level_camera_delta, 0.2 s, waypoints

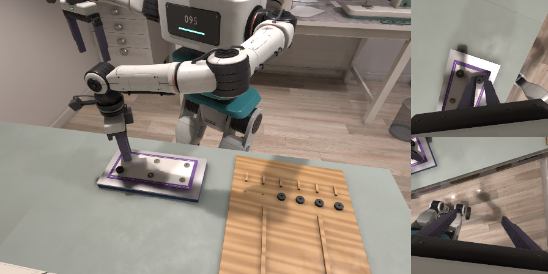R -401 357 842, 0 100 0, -82 0 57, 128. L -244 540 518, 0 100 0, -29 0 96, 21. Base. Camera 587, 0 67 74, 100 0 0

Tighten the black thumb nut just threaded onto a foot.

R500500500 L499500500500554500479 B500500500
